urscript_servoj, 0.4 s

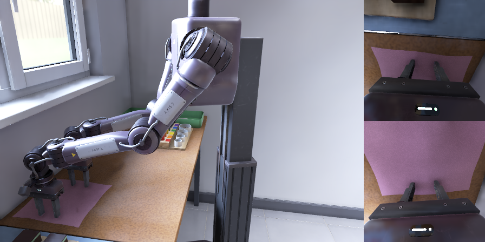R joints 17 -6 -18 66 4 -84 -55, 521 -79 13, 0 0 -100, 94 -34 0, 50. L joints 31 -9 -11 47 9 -78 76, 586 99 14, 0 -1 -100, 94 -34 0, 50. Torso joints 835. Base. Camera 249 903 606, -14 -93 -33, -99 15 1
servoj([0.3041, -0.1049, -0.3069, 1.1567, 0.0649, -1.4742, -0.9663]) # right
rq_move(139) # right
servoj([0.5468, -0.1562, -0.1863, 0.8126, 0.1520, -1.3687, 1.3199]) # left
rq_move(139) # left
set_torso([0.835])
set_base([0.000, 0.000, 0.0000])

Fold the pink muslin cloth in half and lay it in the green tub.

servoj([0.3092, -0.1066, -0.3056, 1.1406, 0.0644, -1.4648, -0.9660]) # right
servoj([0.5555, -0.1588, -0.1816, 0.7865, 0.1498, -1.3526, 1.3201]) # left
set_base([0.000, 0.000, -0.0001])
